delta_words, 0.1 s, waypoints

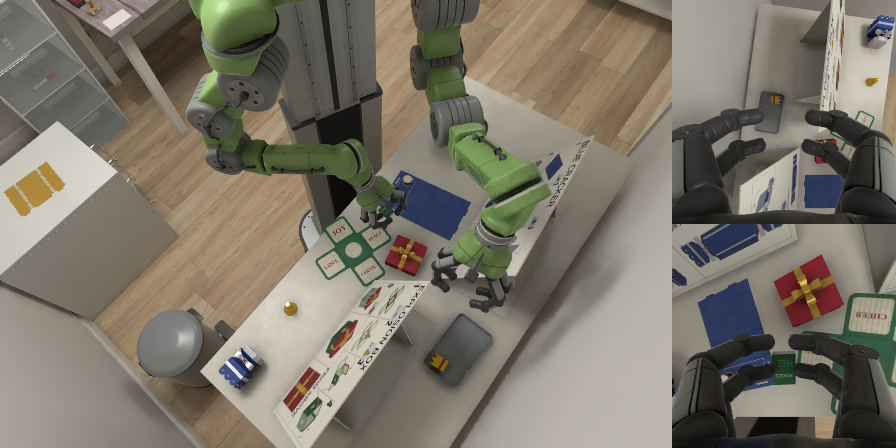R 50 1087 548, 40 90 -14, -73 22 -64, 12, tips 18 -16 128, 18 12 127, -18 18 129, -18 -19 129. L 161 836 254, -23 91 -35, -83 0 55, 40, tips 18 28 131, 18 -28 131, -18 -28 130, -18 28 130. Base. Camera 1183, -8 90 44, 100 9 0

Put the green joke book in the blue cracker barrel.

R right 32 down 47 away 71 ccw 16 tipleft 18 close 1t500500500i500501500m500493497r500506497 L right 1 tipaway 0 close 1t500499500i500500500m500500500r500500500 B500500500
